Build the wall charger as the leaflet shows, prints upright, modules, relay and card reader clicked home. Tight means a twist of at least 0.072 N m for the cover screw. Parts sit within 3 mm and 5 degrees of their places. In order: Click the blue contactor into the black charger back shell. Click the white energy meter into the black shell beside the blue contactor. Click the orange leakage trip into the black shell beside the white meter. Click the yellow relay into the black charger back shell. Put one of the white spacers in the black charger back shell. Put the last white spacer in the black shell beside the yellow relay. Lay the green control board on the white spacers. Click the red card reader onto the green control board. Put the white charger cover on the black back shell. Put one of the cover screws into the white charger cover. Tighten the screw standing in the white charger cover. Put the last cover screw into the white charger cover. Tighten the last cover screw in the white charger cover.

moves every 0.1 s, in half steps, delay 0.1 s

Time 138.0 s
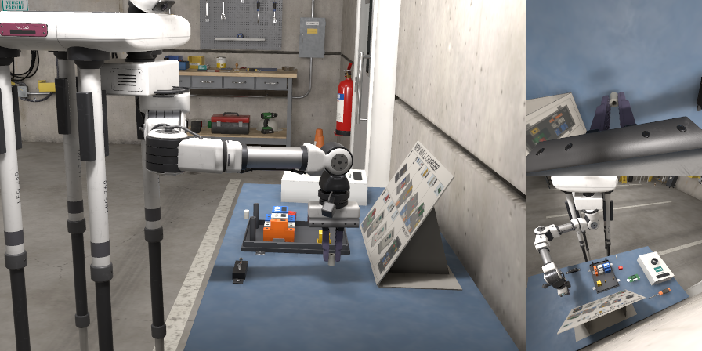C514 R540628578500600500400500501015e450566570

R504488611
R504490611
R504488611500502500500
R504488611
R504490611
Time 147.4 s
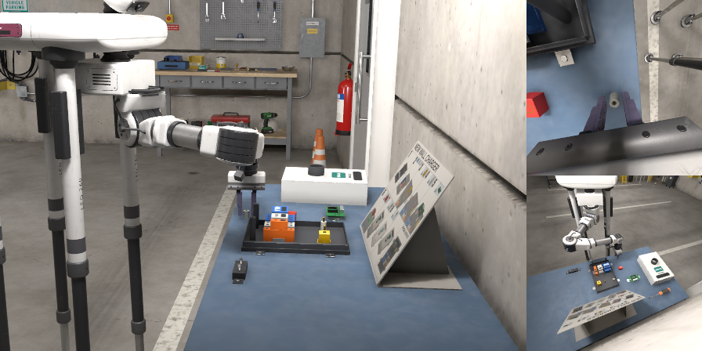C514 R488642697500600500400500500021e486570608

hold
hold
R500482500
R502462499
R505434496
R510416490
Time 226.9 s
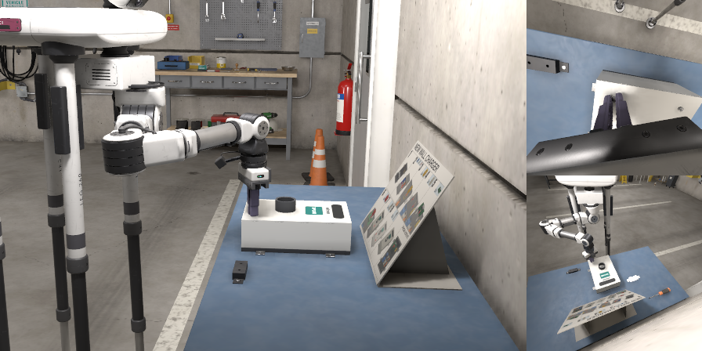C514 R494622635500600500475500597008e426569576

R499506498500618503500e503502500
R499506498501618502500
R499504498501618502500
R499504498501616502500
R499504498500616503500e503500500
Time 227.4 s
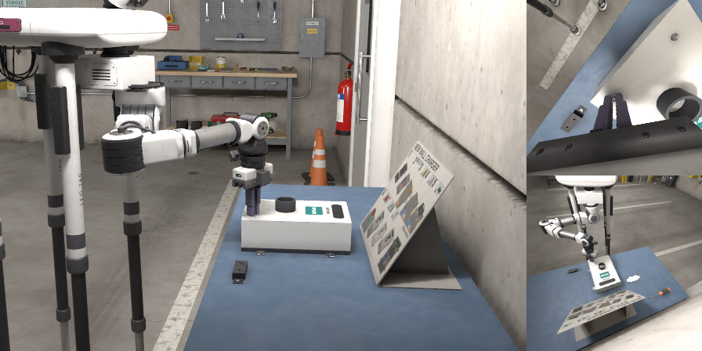C514 R494622635501600500570499571008e425569576

R499504498500618503500
R499504498501618502500
R499504498500618500500
R499504498498610501500e503500500
R499502498500572503500
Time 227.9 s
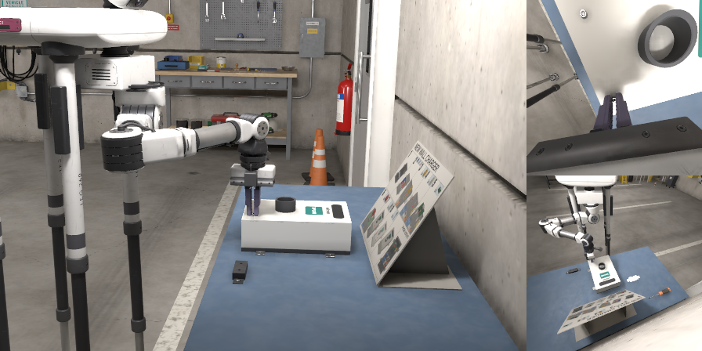C514 R494622635501600500594499467008e425568576

R499500498501530502510
hold
hold
hold
hold
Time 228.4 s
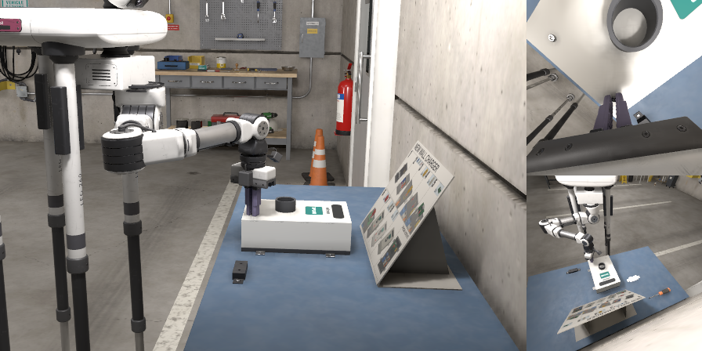C514 R494622635500600500585500447008e425568576

hold
R500500500500492500500
R500500500500454500500
R500500500499412498500
R500500500499388498500
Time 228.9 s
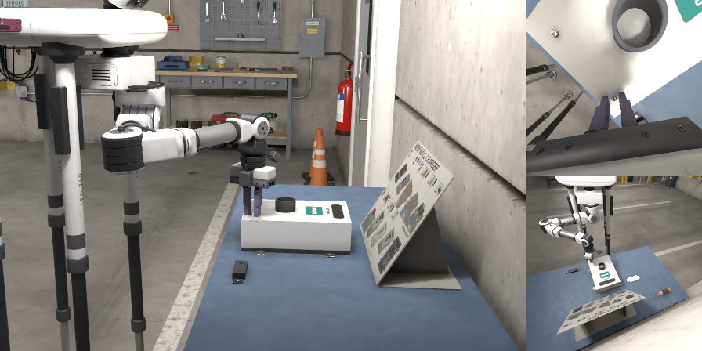C514 R494622634500600500594500466018e425568576

R500500500500382500500
R500500500500382500500e500508500
R500500500499382498500
R500500500499382498500
R500502500500382500500
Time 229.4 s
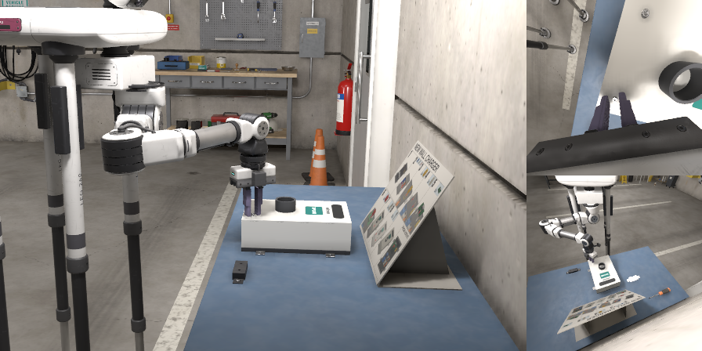C514 R494622634500600500583500555018e425569576

R500500500500382500500e504508502
R500500500499382498500
R500500500499382498500
R500500500500384500500
R500500500500384500500
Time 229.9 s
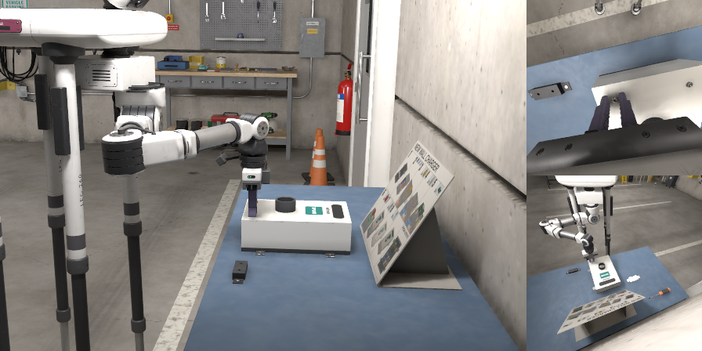C514 R494622634500600500483500599018e425569576

R500500500500382500500
R500500500499382498500e501510502
R500500500499382498500
R500500500500382500500
R500502500500382500500
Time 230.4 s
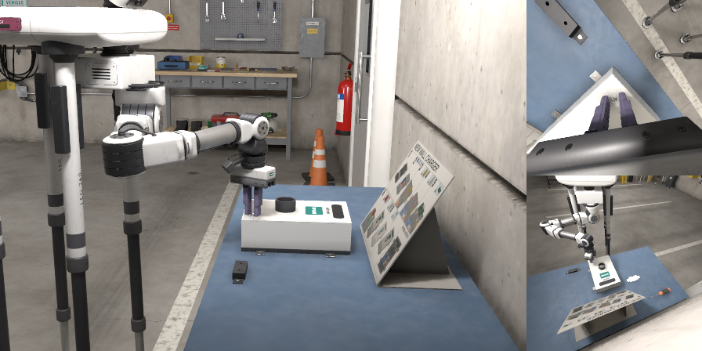C514 R494622634500600500406500535018e425570576

R500500500500382500500e499504498
R500500500500382500500
R500500500500382500500
R500498500499384498500
R500500500499384498500
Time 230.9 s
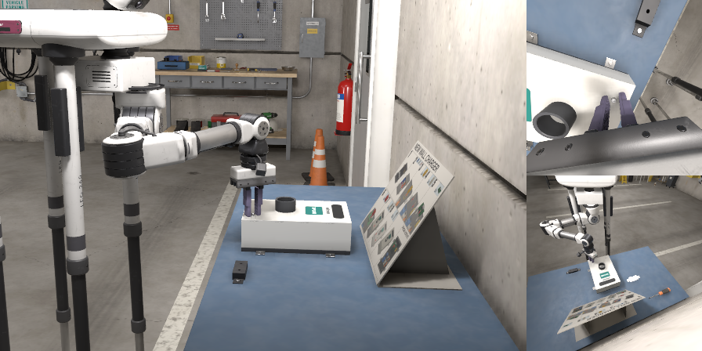C514 R494622634500600500423500436018e426571576

R500500500500382500500
R500500500500382500500
R500500500500382500500e500508500
R500500500499382498500
R500500500499390498500
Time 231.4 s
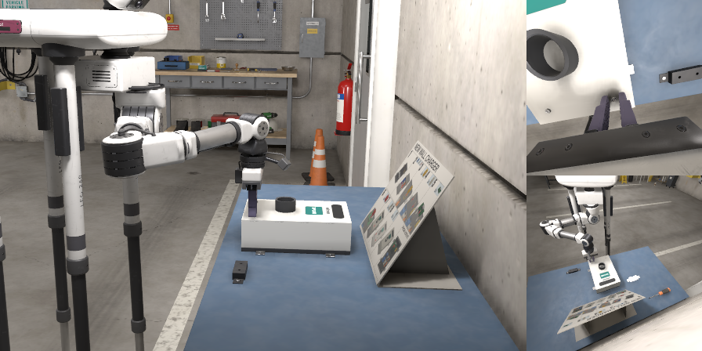C514 R494622634500600500517500401018e425571576

R500502500500430500500
R500500500500472500500
hold
R500500500500500500482
hold
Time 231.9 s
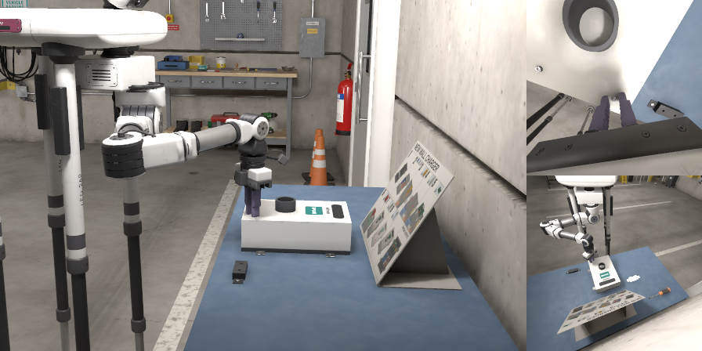C514 R494622634500600500556500417018e425571576

hold
hold
hold
hold
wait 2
R500500500500546500500
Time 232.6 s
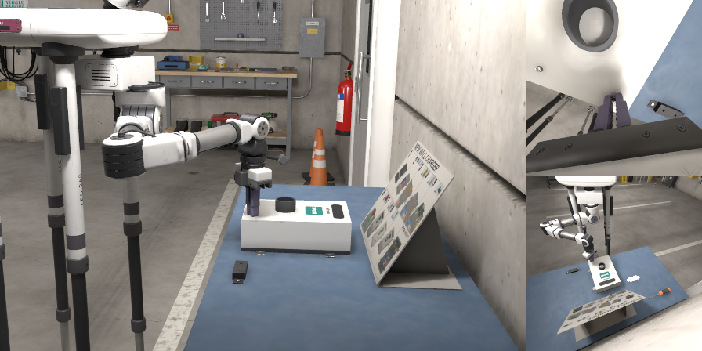C514 R494622634500600500555500417008e425571576

R500500500500592500500e500502500
R500500500500616500500
R502500499500618500500
R502500499501618502500
R502500499501618502500e504502502
